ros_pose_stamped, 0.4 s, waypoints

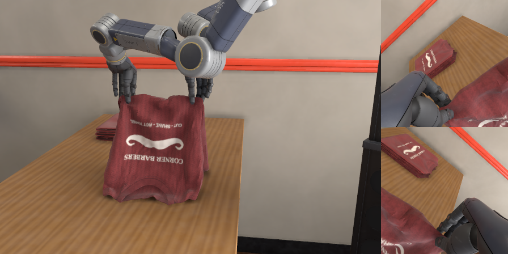R 427 114 1073, 3 1 -100, 57 -82 0, 2, tips 15 33 125, 22 50 126, 1 50 126, -13 47 122, -27 49 109. L 589 225 1069, 0 0 -100, -57 82 0, 3, tips 15 -35 125, 21 -52 126, 5 -53 126, -13 -49 122, -28 -49 109. Base. Camera -335 941 1309, 66 -70 -28, -73 -68 0
right_pose: {position: {x: 0.4265, y: 0.1137, z: 1.0729}, orientation: {x: -0.955, y: -0.297, z: -0.015, w: 0.003}}
right_gripper: {position: 0.0022}
right_thumb: {thumb_x: 0.0150, thumb_y: 0.0332, thumb_z: 0.1248}
right_index: {index_x: 0.0216, index_y: 0.0504, index_z: 0.1257}
right_middle: {middle_x: 0.0014, middle_y: 0.0503, middle_z: 0.1262}
right_ring: {ring_x: -0.0127, ring_y: 0.0474, ring_z: 0.1218}
right_little: {little_x: -0.0273, little_y: 0.0494, little_z: 0.1095}
left_pose: {position: {x: 0.5893, y: 0.2248, z: 1.0690}, orientation: {x: 0.297, y: -0.955, z: 0.000, w: 0.002}}
left_gripper: {position: 0.0026}
left_thumb: {thumb_x: 0.0151, thumb_y: -0.0347, thumb_z: 0.1248}
left_index: {index_x: 0.0210, index_y: -0.0518, index_z: 0.1260}
left_middle: {middle_x: 0.0048, middle_y: -0.0528, middle_z: 0.1263}
left_ring: {ring_x: -0.0128, ring_y: -0.0485, ring_z: 0.1221}
left_little: {little_x: -0.0280, little_y: -0.0491, little_z: 0.1094}
base: {forward: 0.0000, left: 0.0000, turn_left: 0.000}

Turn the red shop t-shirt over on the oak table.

right_pose: {position: {x: 0.4269, y: 0.1118, z: 1.0961}, orientation: {x: -0.954, y: -0.297, z: -0.025, w: 0.000}}
right_gripper: {position: 0.0000}
right_thumb: {thumb_x: 0.0197, thumb_y: 0.0729, thumb_z: 0.1055}
right_index: {index_x: 0.0188, index_y: 0.0287, index_z: 0.1147}
right_middle: {middle_x: 0.0052, middle_y: 0.0376, middle_z: 0.1193}
right_little: {little_x: -0.0274, little_y: 0.0501, little_z: 0.1094}
left_pose: {position: {x: 0.5908, y: 0.2255, z: 1.0938}, orientation: {x: 0.297, y: -0.955, z: 0.005, w: -0.009}}
left_gripper: {position: 0.0000}
left_thumb: {thumb_x: 0.0200, thumb_y: -0.0732, thumb_z: 0.1052}
left_index: {index_x: 0.0189, index_y: -0.0294, index_z: 0.1154}
left_middle: {middle_x: 0.0050, middle_y: -0.0409, middle_z: 0.1199}
left_ring: {ring_x: -0.0124, ring_y: -0.0471, ring_z: 0.1213}
left_little: {little_x: -0.0278, little_y: -0.0499, little_z: 0.1094}
base: {forward: 0.0000, left: -0.0002, turn_left: 0.000}
